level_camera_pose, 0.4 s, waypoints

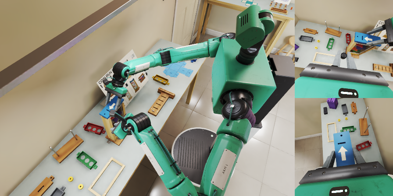R -204 841 626, -31 80 -51, -86 0 52, 57. L -158 774 444, -58 73 34, 50 -1 87, 19. Base. Camera 1936, 0 78 63, 100 1 0
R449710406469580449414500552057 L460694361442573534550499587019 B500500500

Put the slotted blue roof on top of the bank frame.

R449713407469580449414500552047 L460694361442573534550499587000
